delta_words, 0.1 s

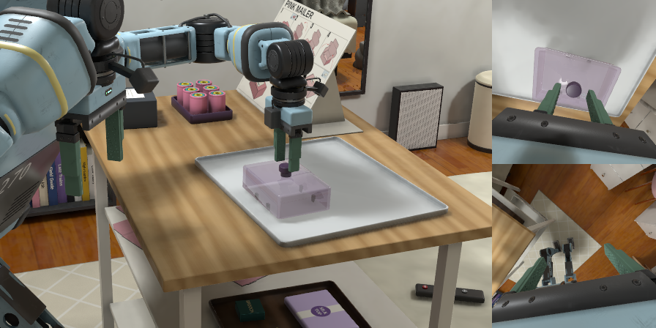R -189 410 960, 0 100 0, -28 0 -96, 110. L 94 604 1474, 1 100 0, 43 0 -90, 49. Base. Camera 698, 1 38 92, 100 -2 0

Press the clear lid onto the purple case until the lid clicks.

R right 0 L down 17 tipaway 0 close 6 B500500500
